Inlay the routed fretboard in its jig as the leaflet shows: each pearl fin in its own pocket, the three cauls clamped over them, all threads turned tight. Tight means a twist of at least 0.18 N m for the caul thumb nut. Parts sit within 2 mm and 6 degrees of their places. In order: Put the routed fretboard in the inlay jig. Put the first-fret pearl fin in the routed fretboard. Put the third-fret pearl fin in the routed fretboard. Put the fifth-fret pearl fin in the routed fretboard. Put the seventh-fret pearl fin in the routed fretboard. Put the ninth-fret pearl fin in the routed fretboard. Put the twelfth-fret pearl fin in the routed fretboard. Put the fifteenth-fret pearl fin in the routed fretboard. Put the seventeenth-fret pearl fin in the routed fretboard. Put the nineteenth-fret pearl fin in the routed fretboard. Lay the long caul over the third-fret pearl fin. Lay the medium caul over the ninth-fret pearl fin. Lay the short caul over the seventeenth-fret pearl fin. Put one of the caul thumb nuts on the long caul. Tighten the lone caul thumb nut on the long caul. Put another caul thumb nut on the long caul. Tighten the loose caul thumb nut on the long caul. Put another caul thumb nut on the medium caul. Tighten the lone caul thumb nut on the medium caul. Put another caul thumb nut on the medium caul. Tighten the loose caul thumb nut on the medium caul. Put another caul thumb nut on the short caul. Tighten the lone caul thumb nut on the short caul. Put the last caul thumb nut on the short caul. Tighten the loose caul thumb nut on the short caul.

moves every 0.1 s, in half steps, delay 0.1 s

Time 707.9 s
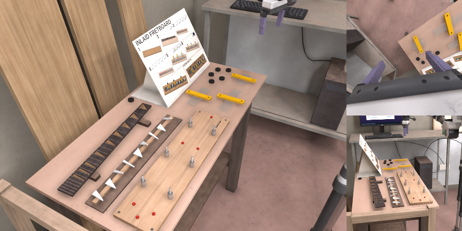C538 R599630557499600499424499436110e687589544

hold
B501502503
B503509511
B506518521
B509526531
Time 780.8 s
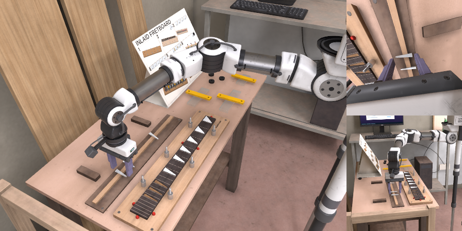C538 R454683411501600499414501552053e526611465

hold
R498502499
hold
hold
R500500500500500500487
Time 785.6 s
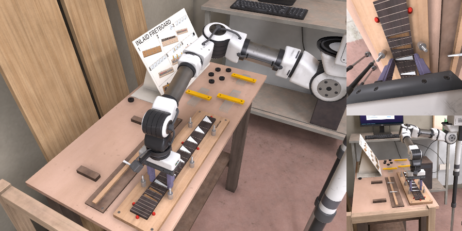C538 R486683398501600499413501550054e530603474

hold
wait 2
R499484502500502500500
R499466508
R494448534500506500500
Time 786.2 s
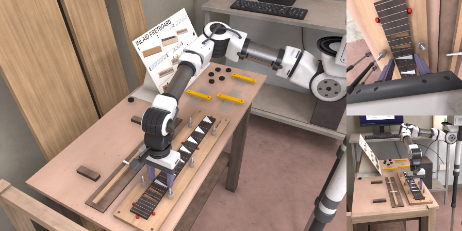C538 R486681398501600499414501550053e530602474

R491442563500508500500
R488452592500510500500
R487472609500510500500
R487486616501510498500
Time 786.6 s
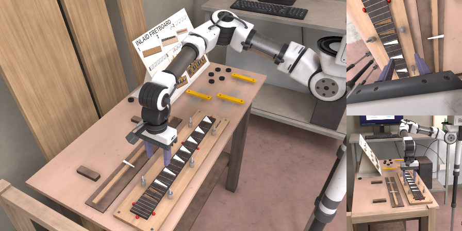C538 R483670414500600499417501556053e536596483

R486496618501510498500
R485506619500510500500
R485518615500510500500
R486536602502510501500
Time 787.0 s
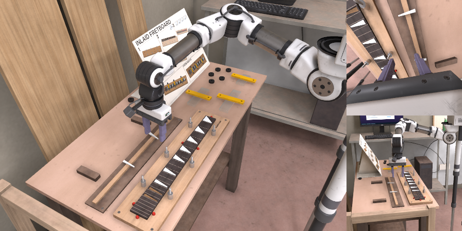C538 R480670439501600499421501562053e546596497

R490550582502508501500
R495548550500506500500
R496536520500504500500
R499520502
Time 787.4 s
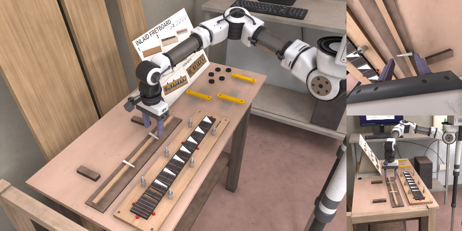C538 R477680454501600499425501566053e551601504

R501510498
hold
hold
hold
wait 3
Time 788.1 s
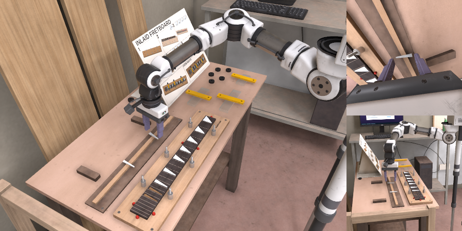C538 R477681454500600499425501566053e551603504

hold
R500508500
R500514500
R500516500
R501514498
R501508498
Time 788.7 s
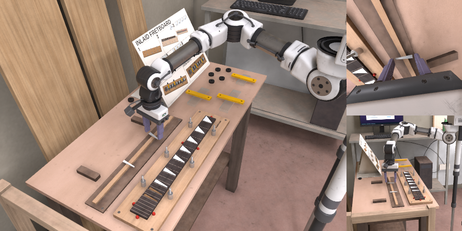C538 R477684454500600499425501566053e550604504

R500504500
hold
hold
R500500500500500500488
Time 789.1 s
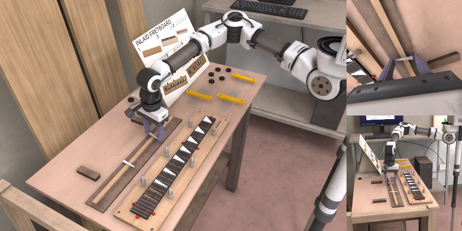C538 R477685454500600499425501566053e550604504

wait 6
R500500500500500500494
hold
hold
R501480498
